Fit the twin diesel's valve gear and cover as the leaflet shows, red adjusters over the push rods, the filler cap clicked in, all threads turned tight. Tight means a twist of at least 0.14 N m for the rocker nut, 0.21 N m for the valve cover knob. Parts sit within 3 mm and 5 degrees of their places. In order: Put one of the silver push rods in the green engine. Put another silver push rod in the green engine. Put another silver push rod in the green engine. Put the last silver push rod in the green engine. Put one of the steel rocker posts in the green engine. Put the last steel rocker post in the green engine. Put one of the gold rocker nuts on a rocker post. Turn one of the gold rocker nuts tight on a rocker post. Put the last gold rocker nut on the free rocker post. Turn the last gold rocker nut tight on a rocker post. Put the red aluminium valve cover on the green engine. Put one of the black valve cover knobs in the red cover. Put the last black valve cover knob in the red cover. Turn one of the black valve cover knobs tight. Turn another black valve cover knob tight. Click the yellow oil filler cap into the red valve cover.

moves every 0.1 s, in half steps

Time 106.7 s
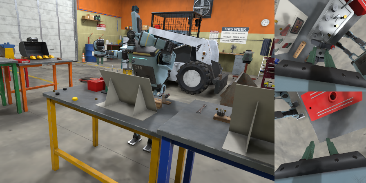C517 R410572733500600500433500426040e394550800 L489551640500600500526500597026e563517635

L462540512500566500500e470514502
L478526507500538500500e481514500
Le494504500
L500498500
hold
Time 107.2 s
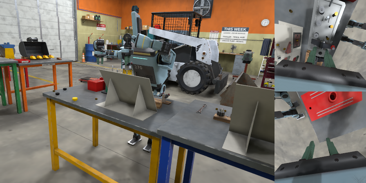C517 R410572733500600500433500426040e394550800 L484556642500600499554500584026e559519635

hold
hold
L502502501502502501500
L504508501
L502512501501502503500
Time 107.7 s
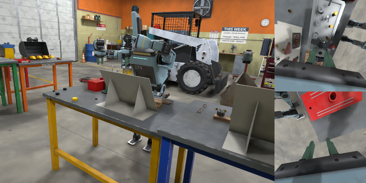C517 R410572733500600500433500426040e394550800 L485558642500600500555500584026e559520634

L500514500
L500524500500500500500
L499536502
L499544502e504514495
L502548501
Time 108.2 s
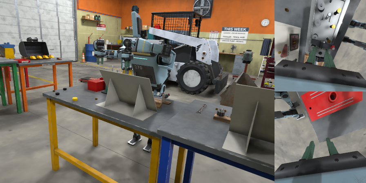C517 R410572733500600500433500426040e394550800 L484568642499600500555500584026e560524633

L500550500
L499548502
L499534502
L499520502
L499508502
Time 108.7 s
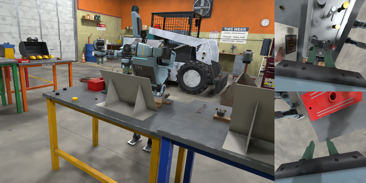C517 R410572733500600500433500426040e394550800 L484576642499600500555500584026e561529631

hold
hold
L499508502500500500520
hold
hold
hold
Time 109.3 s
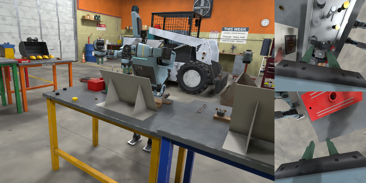C517 R410572733500600500433500426040e394550800 L484577642499600500555500584046e561529631

L502496501
L503468499
L506438496e504466508
L525422490e523460506
L547426481e542466502
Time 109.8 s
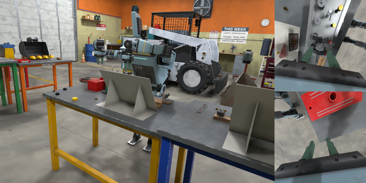C517 R410572733500600500433500426040e394550800 L487567641499600500555501584046e563524632

L568446471501500498500
L580472465
L587504463
L592528462e594524493
L594548461501502498500e592532497
